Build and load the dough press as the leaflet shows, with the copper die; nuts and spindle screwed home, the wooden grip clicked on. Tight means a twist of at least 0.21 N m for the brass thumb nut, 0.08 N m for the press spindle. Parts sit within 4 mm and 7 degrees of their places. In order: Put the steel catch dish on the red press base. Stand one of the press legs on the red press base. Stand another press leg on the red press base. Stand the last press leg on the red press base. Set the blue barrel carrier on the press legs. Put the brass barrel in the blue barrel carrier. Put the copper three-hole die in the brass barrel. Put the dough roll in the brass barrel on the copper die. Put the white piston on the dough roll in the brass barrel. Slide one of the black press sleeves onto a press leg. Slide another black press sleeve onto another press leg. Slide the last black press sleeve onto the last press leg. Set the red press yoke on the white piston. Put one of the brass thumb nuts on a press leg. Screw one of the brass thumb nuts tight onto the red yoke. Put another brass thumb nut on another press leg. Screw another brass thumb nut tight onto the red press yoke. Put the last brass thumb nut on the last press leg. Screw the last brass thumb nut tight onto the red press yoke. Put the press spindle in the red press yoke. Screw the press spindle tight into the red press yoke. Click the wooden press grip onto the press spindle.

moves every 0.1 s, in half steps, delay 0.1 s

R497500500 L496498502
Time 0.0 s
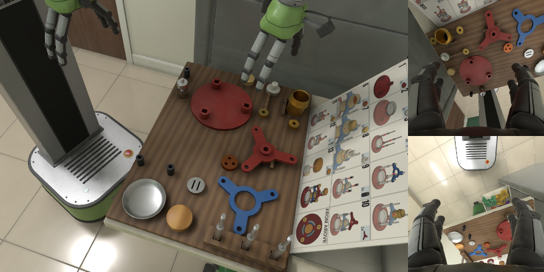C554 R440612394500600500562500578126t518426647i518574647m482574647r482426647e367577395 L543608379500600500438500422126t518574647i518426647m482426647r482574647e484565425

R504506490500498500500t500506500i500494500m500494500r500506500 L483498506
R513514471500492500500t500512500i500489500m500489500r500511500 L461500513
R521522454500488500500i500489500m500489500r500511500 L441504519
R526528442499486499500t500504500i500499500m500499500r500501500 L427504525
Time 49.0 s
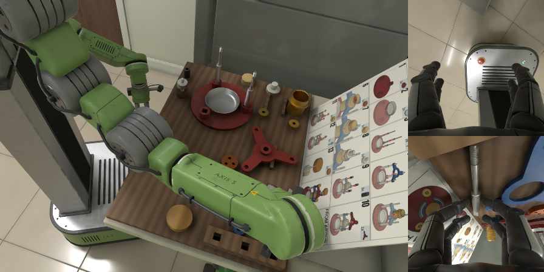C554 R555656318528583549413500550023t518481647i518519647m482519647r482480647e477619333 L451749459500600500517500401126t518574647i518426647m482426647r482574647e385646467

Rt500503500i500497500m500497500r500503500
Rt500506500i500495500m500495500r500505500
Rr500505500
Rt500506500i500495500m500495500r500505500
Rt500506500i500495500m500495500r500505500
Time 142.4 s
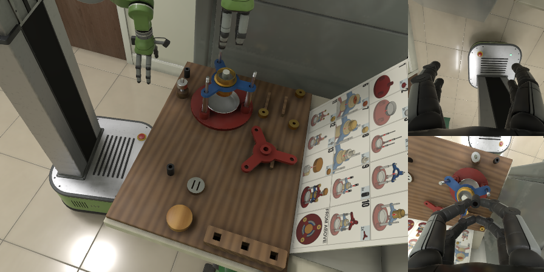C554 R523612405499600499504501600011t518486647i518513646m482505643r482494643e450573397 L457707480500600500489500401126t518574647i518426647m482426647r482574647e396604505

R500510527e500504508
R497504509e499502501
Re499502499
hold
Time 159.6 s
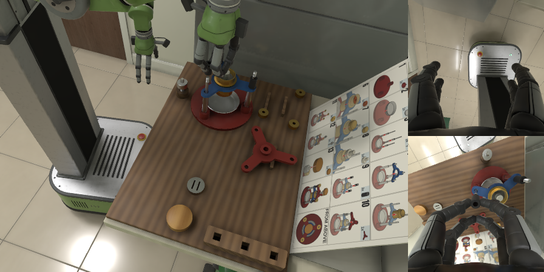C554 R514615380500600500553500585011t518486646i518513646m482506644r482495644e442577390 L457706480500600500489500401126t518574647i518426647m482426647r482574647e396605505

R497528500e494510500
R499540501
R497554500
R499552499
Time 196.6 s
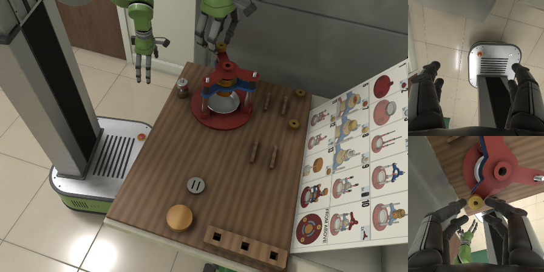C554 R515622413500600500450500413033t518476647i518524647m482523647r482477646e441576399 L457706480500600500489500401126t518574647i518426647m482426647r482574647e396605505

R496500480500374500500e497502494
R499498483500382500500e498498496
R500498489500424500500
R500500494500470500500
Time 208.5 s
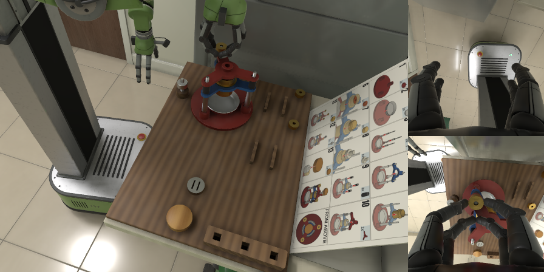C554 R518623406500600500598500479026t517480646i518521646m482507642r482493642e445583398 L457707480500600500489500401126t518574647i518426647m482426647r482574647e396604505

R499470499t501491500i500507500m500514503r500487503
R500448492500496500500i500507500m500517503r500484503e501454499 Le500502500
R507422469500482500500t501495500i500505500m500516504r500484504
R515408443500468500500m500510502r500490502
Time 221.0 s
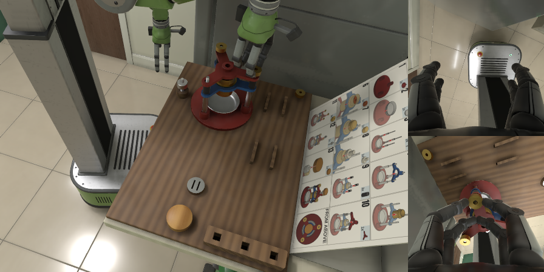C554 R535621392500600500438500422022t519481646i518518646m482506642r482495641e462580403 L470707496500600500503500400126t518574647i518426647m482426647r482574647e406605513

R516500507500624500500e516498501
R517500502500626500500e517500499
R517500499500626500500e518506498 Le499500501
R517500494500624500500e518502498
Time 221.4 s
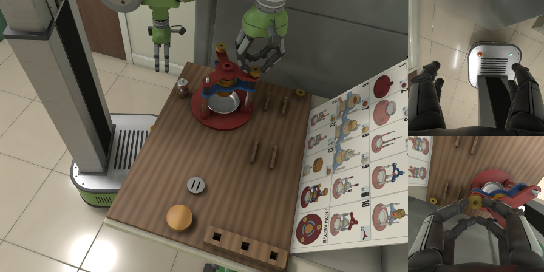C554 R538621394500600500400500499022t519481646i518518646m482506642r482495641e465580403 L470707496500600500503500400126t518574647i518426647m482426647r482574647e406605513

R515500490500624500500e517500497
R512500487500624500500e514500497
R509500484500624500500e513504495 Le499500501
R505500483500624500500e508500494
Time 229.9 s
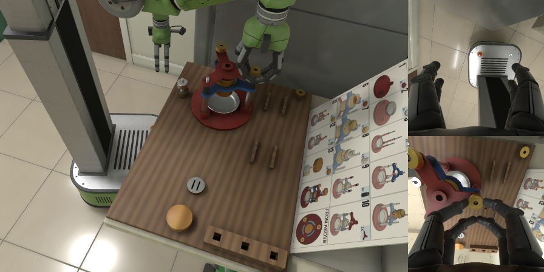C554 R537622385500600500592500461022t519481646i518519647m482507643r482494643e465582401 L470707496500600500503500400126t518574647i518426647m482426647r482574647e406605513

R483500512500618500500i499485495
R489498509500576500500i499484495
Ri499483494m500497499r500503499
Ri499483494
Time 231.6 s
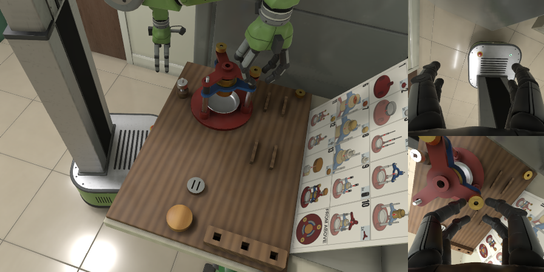C554 R540622385499600500595501532033t519476646i518524647m482521646r482480646e467577400 L470707496500600500503500400126t518574647i518426647m482426647r482574647e406605513

R510498515500374500500r500498501e507490504
R505498518500376500500e504500504
R502500518500374500500e502502504
R499498518501374499500e497500506
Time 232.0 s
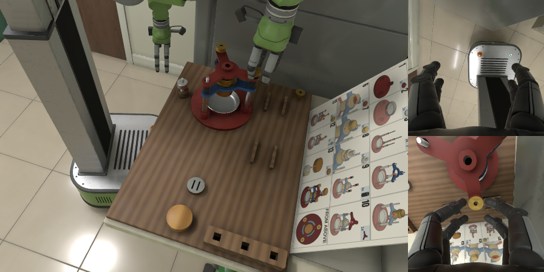C554 R543622388499600500534500594032t519476646i518524646m482524647r482476647e469575401 L471707496500600500503500400126t518574647i518426647m482426647r482574647e406605513

R495498520501374499500e495502506
R491498519500376500500e492506506
R486500515500374500500e489508506 Le499500501
R483498512500374500500e486506503
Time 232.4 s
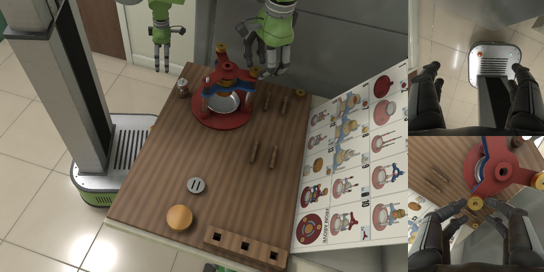C554 R542622391500600500447500585032t519476646i518524646m482524647r482476647e468575402 L471707496500600500503500400126t518574647i518426647m482426647r482574647e406605513

R481500509500374500500e483504503
R482500505500376500500e483510503 Le500498500
R480500501500376500500e485508502
R479498497500374500500e483504501
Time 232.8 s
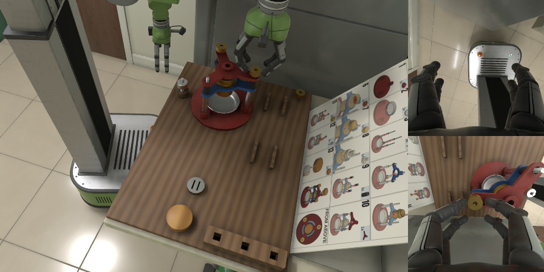C554 R539622393500600500400500501032t519476646i518524646m482524647r482476647e464577403 L470707496500600500503500400126t518574647i518426647m482426647r482574647e406605513

R480498492500374500500e484502499
R483498489500374500500e489504498
R485500486500376500500e491504497
R491500483500374500500e496502496
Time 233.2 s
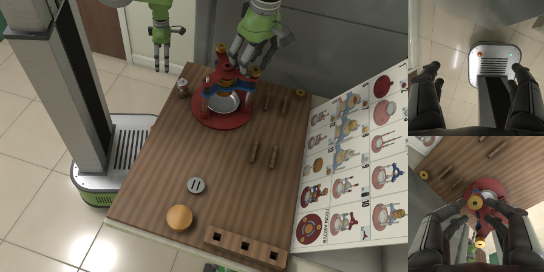C554 R535622392500600500429500429032t519476646i518524646m482524647r482476647e461578403 L470707496500600500503500400126t518574647i518426647m482426647r482574647e406605513

R494500483500382500500e498496496
R497498489500424500500e500494497
hold
hold
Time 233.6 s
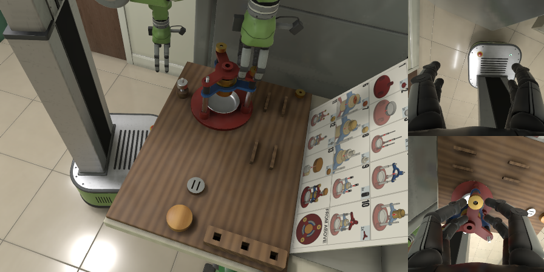C554 R534622389500600500498500400032t519476646i518524646m482524647r482476647e460577402 L470707496500600500503500400126t518574647i518426647m482426647r482574647e406605513

R497500500500500500500
hold
Rt500503500i500498500m500497500r500503500
R500498500t500505500i500496500m500495500r500505500
R500498500500502500500m500495500r500505500
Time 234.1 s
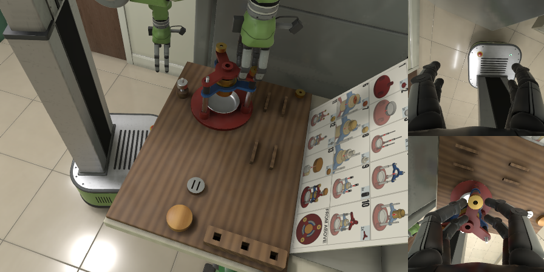C554 R534622389500600500500500400030t519478646i518524646m482523647r482477647e460577402 L470707496500600500503500400126t518574647i518426647m482426647r482574647e406605513

Rt499500500i500496500m500495500r500505500
R499500501500502500500i500496500
R499500501500504500500t500506498i500493498m500493498r500507498
R499498501500512500500t500517494i500478492m500479491r500521491
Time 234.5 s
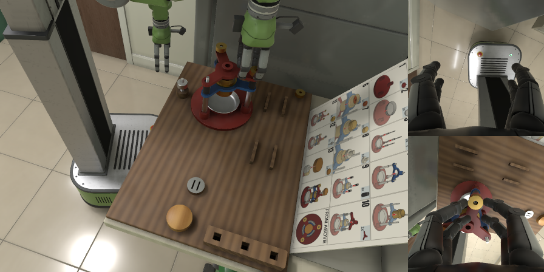C554 R534622389500600500499500400026t518478647i518520647m482517647r482483647e460577402 L470707496500600500503500400126t518574647i518426647m482426647r482574647e406605513

R499498504500534500500t500526488i500466482m500468482r500532482
R500498508500560500500
R503498514500590500500t500524490i500470485m500482491r500518491
R506498517500612500500t501521492i500473488m500486493r500514493
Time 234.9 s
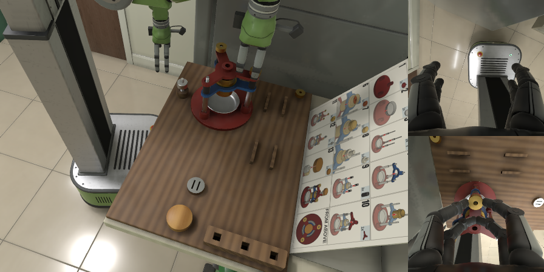C554 R534622390500600500468500405022t518481646i518519646m482505641r482495641e461579402 L470707496500600500503500400126t518574647i518426647m482426647r482574647e406605513

R510498515500622500500t501519493i500475489m500488494r500513494e513512501
R513498512500624500500t501517493i500477490m500489495r500511495e513502501
R516500507500626500500t500515494i500479491m500492496r500508496e516498501
R516500504500626500500t500514495i500482493m500494498r500506498e517498499
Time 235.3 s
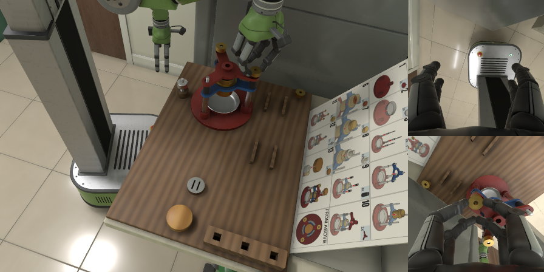C554 R537622393500600500407500463022t519481646i518519646m482505642r482494642e463581403 L470707496500600500503500400126t518574647i518426647m482426647r482574647e406605513

R517498499500626500500t500512496i500483494m500496498r500505498e517498499
R515500495500624500500i500485495m500497499r500504499e518504498 Le500500500
R514500491500624500500t500511496i500486495m500497499r500503499e517502497
R512500487500626500500m500498499r500502499e515500495
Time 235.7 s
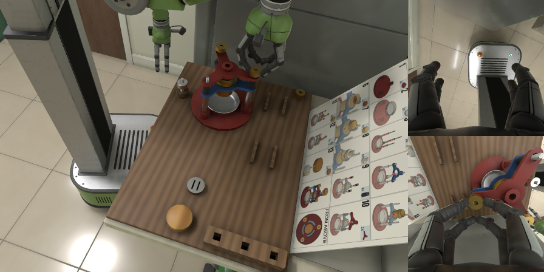C554 R541622393500600500413500549023t518481647i518519646m482506643r482494643e467581402 L471707496500600500503500400126t518574647i518426647m482426647r482574647e406605513

R509500484500626500500t500510497i500487496m500499500e513502495
R505498483500626500500t500509497i500488496r500501499e510504495
R501500482500624500500e505504494 Le499500501
R498500482500624500500m500499499e500500497
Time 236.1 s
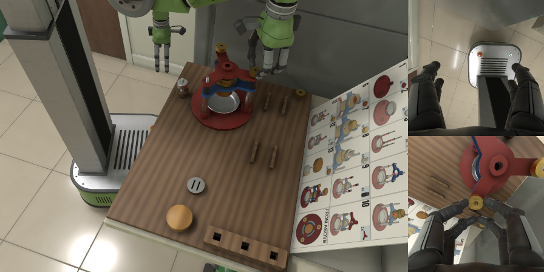C554 R543622390500600501485499599023t518481647i518520646m482507643r482493643e470581401 L471707496500600500503500400126t518574647i518426647m482426647r482574647e406605513

R492500482499626501500i500489496r500501500e497498497
R488500483500626500500e493500499
R485500486500626500500i500488496m500499500e489502498
R483498489500624500500i500487496e486502501
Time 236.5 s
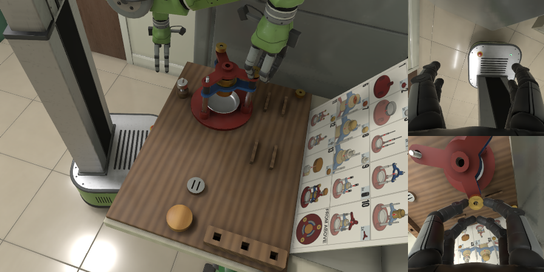C554 R542622386500600500568500574023t518481647i518520646m482507643r482493643e470581400 L471707496500600500503500400126t518574647i518426647m482426647r482574647e406605513

R481498494500624500500r500502499e486502501
R480500495500626500500m500498499e485502502
R479500499500626500500i500488496e483502503
R479498505499626501500m500499499e482506505
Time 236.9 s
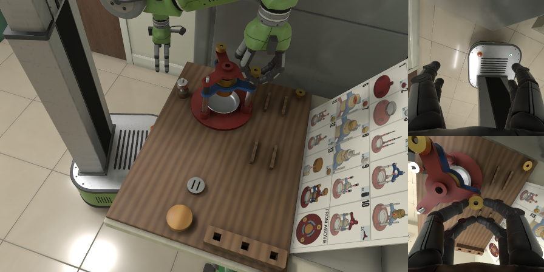C554 R538622384500600501600500493023t518481647i518520646m482507643r482493643e467582400 L470707496500600500503500400126t518574647i518426647m482426647r482574647e406604513

R481500509499624501500e487516505 Le501502501
R485500510500616500500e490520505
R490498507500576500500e496514502 Le497502500
R494500503500530500500i500487496m500498500
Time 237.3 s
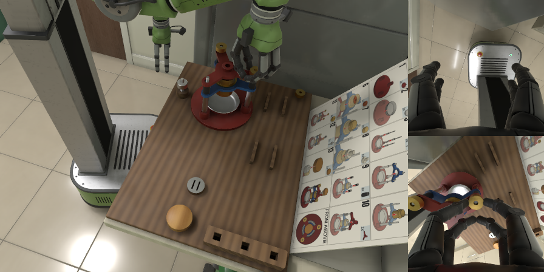C554 R535622386500600500562500421023t518481647i518520646m482507643r482493643e464584401 L470707496500600500503500400126t518574647i518426647m482426647r482574647e406605513

hold
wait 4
R499500499i500488496m500499499r500501500
hold
Ri500489497r500501500
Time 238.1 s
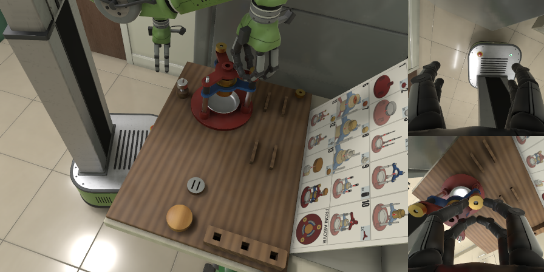C554 R535622386500600500557500418023t518481647i518520646m482507643r482493643e464585401 L470707496500600500503500400126t518574647i518426647m482426647r482574647e406605513

Rr500501500
Ri500488496
R499500499500498500500t500504499i500494499m500499500
R500500497500490500500t500499500i500499500m500500501r500500499
R501500496500476500500i500501500m500501500r500499500
R504502496500458500500t500499500i500502500m500502500r500498500
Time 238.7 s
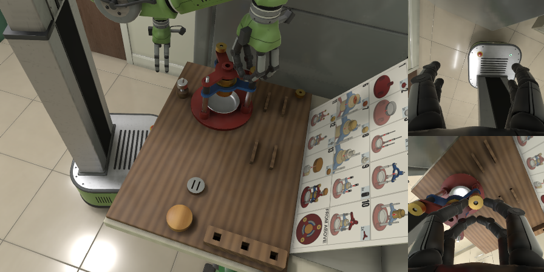C554 R535622386500600500561500421025t518480647i518521647m482508644r482493643e464585401 L470707496500600500503500400126t518574647i518426647m482426647r482574647e406605513

R507500493500430500500t500498500i500502500m500503500r500497501
R512498492500400500500t500497500i500503500m500504500r500496500
R514498494500382500500t500496500i500504500m500511502r500489502
R517498497500376500500t500498500i500502500m500512502r500488502
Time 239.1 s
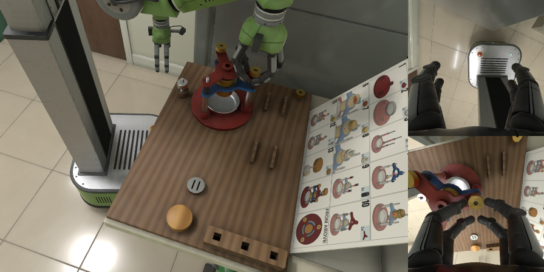C554 R537623385499600500594501467030t518477647i518523647m482511644r482489644e465583401 L470707496500600500503500400126t518574647i518426647m482426647r482574647e406605513

R517498502501376499500i500500499m500511502r500489502e508470500 Le500498500
R517498505500374497500i500499500
R513498509499376499500m500504501r500496501
R512498514500376500500t501501500
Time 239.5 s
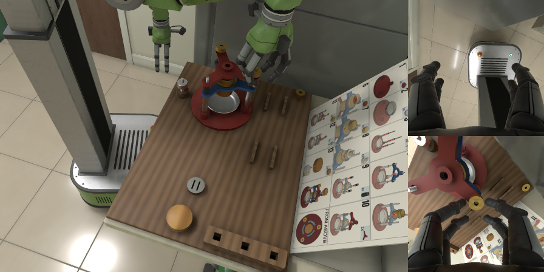C554 R541623385500600500585500553033t518475647i518524646m482522646r482478646e467577400 L470707496500600500503500400126t518574647i518426647m482426647r482574647e406605513

R509498517500374500500e507492504
R505498518501374499500e504500504
R502498518501376499500e500504506
R496498519500376500500e497502506
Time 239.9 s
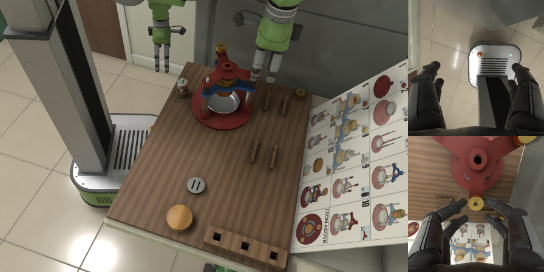C554 R543623388500600500512500599032t519476647i518524647m482524646r482476646e468575401 L471707496500600500503500400126t518574647i518426647m482426647r482574647e406605513

R492500517500374500500e495506506 Le500498500
R489498517500374500500e489502506
R486498515500374500500e486502506
R483500512500374500500e485506505
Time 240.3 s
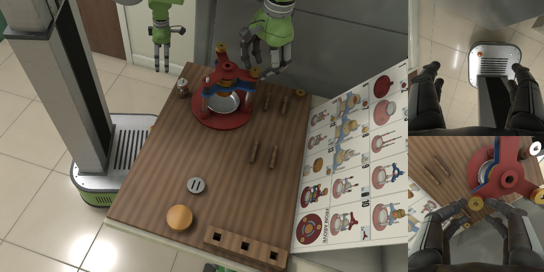C554 R542623392500600500430500571032t519476647i518524647m482524646r482476646e467576402 L470707496500600500503500400126t518574647i518426647m482426647r482574647e406605513

R479500508500374500500e483508503
R477498504500376500500e482510502 Le500500500
R479498499500374500500e483508501
R480500495501374501500e486506501
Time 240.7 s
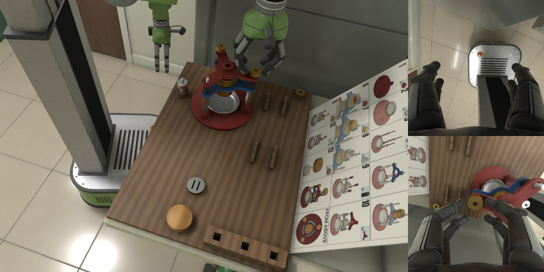C554 R538622393500600500401500490032t519476647i518524647m482524646r482476646e464577403 L470707496500600500503500400126t518574647i518426647m482426647r482574647e406605513

R483500489500374500500e487504499
R485500486500374500500e489502498
R488498483500376500500e493500496
R491500483500376500500e496500496
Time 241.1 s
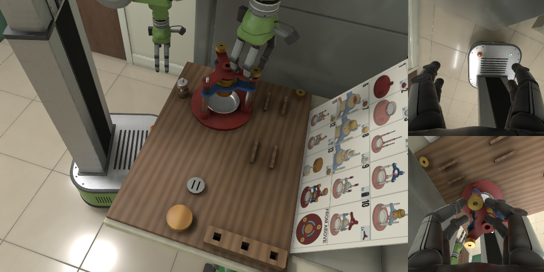C554 R535623391500600500447500416032t519476647i518524647m482524646r482476646e461578403 L470707496500600500503500400126t518574647i518426647m482426647r482574647e406605513

R494500486500400500500e497498497
R497498492500448500500
hold
hold
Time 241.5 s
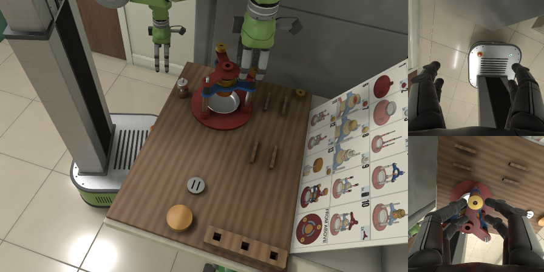C554 R534623389500600500500500400032t519476647i518524647m482524646r482476646e460578402 L470707496500600500503500400126t518574647i518426647m482426647r482574647e406605513

R499500501500500500500
Rt500506500i500495500m500496500r500505500
hold
R499498501500502500500t500506500i500494500m500496500
Rt500500499i500499500m500496500r500504500
R500498500500504500500t500506498i500493498m500495499r500505499
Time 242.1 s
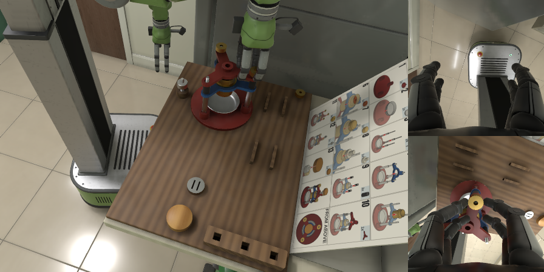C554 R534623389500600500499500400025t519480648i518521647m482520646r482481646e460578402 L470707496500600500503500400126t518574647i518426647m482426647r482574647e406605513

R500500500500506500500t500514495i500481493m500485495r500515494
R500498503500522500500t500521491i500472487m500477489r500524488
R499498507500546500500t500521491m500479490
R502498510500576500500t500519492i500474489m500489495r500511496
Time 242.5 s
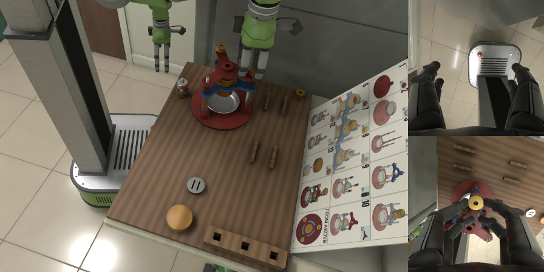C554 R534623389500600500492500400022t519481647i518519647m482507642r482494642e461578402 L470707496500600500503500400126t518574647i518426647m482426647r482574647e406605513

R506498514500604500500t500517494i500478491m500494498r500506498
R509498514499620499500t500515494i500479492m500495498r500504499
R512498514499624499500t500514495i500481493m500497499r500503499e513510501
R514498508500624500500t500513496i500483494m500498500r500501500e514500499
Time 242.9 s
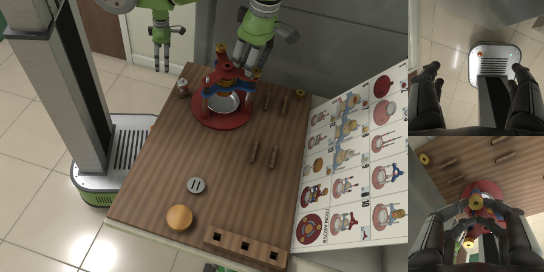C554 R536623392500600500424500435022t519481647i518519647m482507642r482495642e463582403 L470707496500600500503500400126t518574647i518426647m482426647r482574647e406605513

R517498505500626500500t500512496i500485494m500499500r500500501e517496499
R516498501500626500500t500511496i500486495m500501500r500499500e517498499
R515498498500624500500t500509497i500488496m500502501r500497501e518500498
R515498492500626500500t500508497i500490496m500504501r500496501e517500497
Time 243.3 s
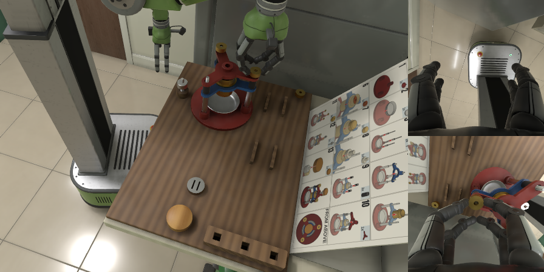C554 R539623393500600500400500507023t518481647i518520647m482508643r482494643e466582403 L470707496500600500503500400126t518574647i518426647m482426647r482574647e406605513

R512500490500626500500t500507498i500490497r500496502e515502495 Le500500500
R509500487500626500500m500503501e513500495
R507498484499626499500t500508497i500488496m500501500r500500501e511500494
R502498483500626500500t500509497i500487496m500499500r500502499e508504494 Le500500500
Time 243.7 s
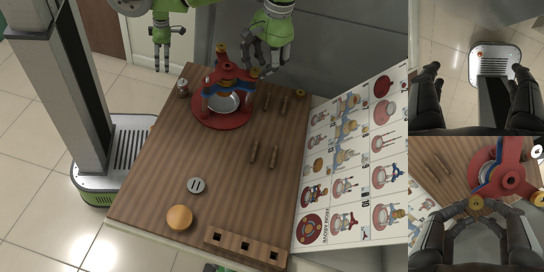C554 R543623391500600500453500588023t518481647i518520647m482511644r482489644e470582401 L471707496500600500503500400126t518574647i518426647m482426647r482574647e406605513

R499498483500624500500r500502499e504502496
R495498482500624500500i499488496e500500494
R491500483500624500500i499488496e496500496
R487498485500626500500e491502497
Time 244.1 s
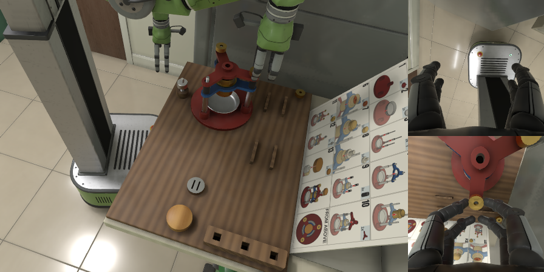C554 R543623388500600500529500596023t518481647i518520647m482511644r482491644e470582401 L471707496500600500503500400126t518574647i518426647m482426647r482574647e406605513

R484498488500626500500m500501500r500499500e489502500
R481500491500626500500t501508497i499489496e487502499
R480498495500626500500i499489496e484502499
R480498498500626500500i499489496e486500501
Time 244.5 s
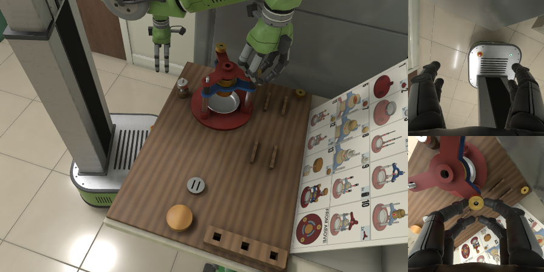C554 R540623385500600500593500537023t518481647i518520647m482511644r482491644e468583400 L471707496500600500503500400126t518574647i518426647m482426647r482574647e406604513

R479498502500624500500t500510497i499486496m500498499r500502499e485500502
R480498506500624500500i499485496m500496499r500503499e485506505
R482500511500626500500t500512496i499484495r500504499e489514506
R488500510500600500500t500511496i499485495r500502499e494516503 Le496504502
